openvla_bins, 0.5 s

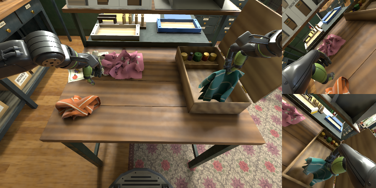R 328 -94 495, -1 61 79, 1 -79 61, 0, tips 15 36 124, 22 48 125, 6 50 126, -13 47 122, -27 49 109. L -183 -63 521, -1 61 80, -27 76 -59, 29, tips 15 -25 124, 21 -69 125, 4 -69 125, -13 -69 122, -27 -71 109. Base. Head 0 52. Camera 521, 1 -61 -79

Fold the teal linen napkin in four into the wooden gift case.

129 134 134 128 128 128 0 128 128 128 128 128 128 128 128 128 128 128 128 128 128 128 128 128 128 128 128 128 77 128 128 128 128 128 128 128 128 128 128 128 128 128 128 128 128 128 128 128 128
